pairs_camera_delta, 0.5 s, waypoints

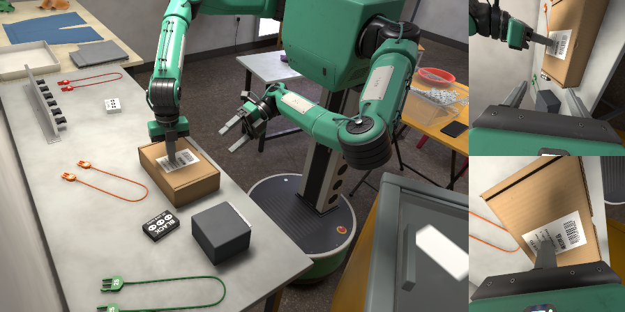R -192 3 1038, -1 84 54, 93 -19 31, 0. L -18 -46 1016, -75 64 -16, 32 56 77, 77. Base. Camera 744, 5 -79 -62

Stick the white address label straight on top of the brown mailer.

R: position x=+15 y=+2 z=+15 rotation rx=+0.1 ry=+0.1 rz=-0.1 | L: position x=+48 y=+20 z=-71 rotation rx=+5.2 ry=+4.6 rz=-5.3 grip=+12 | base forward=+0 left=+0 turn_left=+0.0
